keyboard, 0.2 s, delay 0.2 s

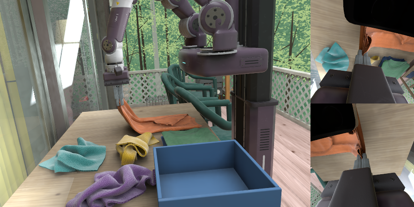R -177 227 1051, 1 100 0, -99 1 -11, 5. L -159 229 921, 2 100 -1, 100 -2 10, 5. Base. Camera 373, -2 26 97, 100 8 0

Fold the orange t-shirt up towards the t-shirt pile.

R> d1 r1 z2 L> d1 r1 z2 B -47 -3 0.1
